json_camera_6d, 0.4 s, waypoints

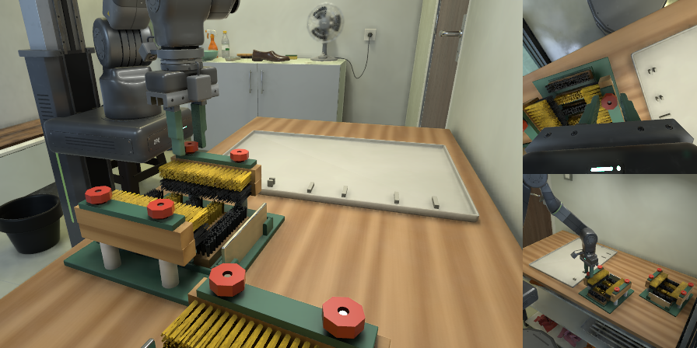R -120 -50 601, 1 92 38, 59 -32 75, 38. Base. Camera 301, -1 -92 -38
{"arm": {"position": [-0.120, -0.050, 0.601], "rotation": [-0.810, -0.213, 0.546, 0.586, -0.317, 0.746], "gripper": 0.038}, "base": [0.000, 0.000, 0.000]}

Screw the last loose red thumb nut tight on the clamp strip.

{"arm": {"position": [-0.120, -0.051, 0.601], "rotation": [-0.971, -0.083, 0.223, 0.238, -0.371, 0.898], "gripper": 0.038}, "base": [0.000, 0.000, 0.000]}
